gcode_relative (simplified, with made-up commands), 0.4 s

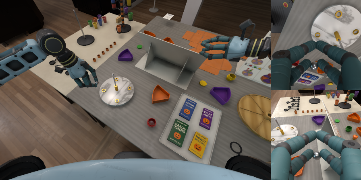R 537 -292 351, 58 71 -41, 77 -63 0, 0, tips 19 -5 130, 19 8 130, -19 15 131, -19 -12 131. L 443 204 228, 1 -26 -96, 100 1 0, 0, tips 19 7 131, 19 -7 130, -19 -16 131, -19 10 131. Base. Head 0 57. Camera 124 2 658, 54 0 -84, 0 -100 0

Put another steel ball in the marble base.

T1 G91 G1 X-0.1 Y0.4 Z0.1
T2 G91 G1 X0.0 Y0.3 Z-0.1
M100 (base) 0.7 27.0 6.6
